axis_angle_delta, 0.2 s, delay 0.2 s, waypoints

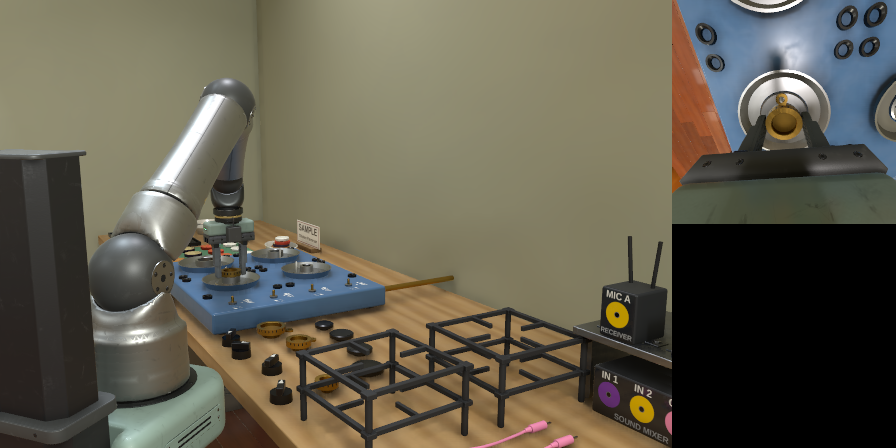R 615 198 938, 0 0 -100, 77 -64 0, 49. Base. Camera -657 -598 1307, 91 38 -17, 38 -93 -1

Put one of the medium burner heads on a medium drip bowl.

position: 0.0 0.0 -0.2; rotation: 0.23 -0.59 -0.78 0.5; gripper: 6.1
base: 0.0 0.0 0.1
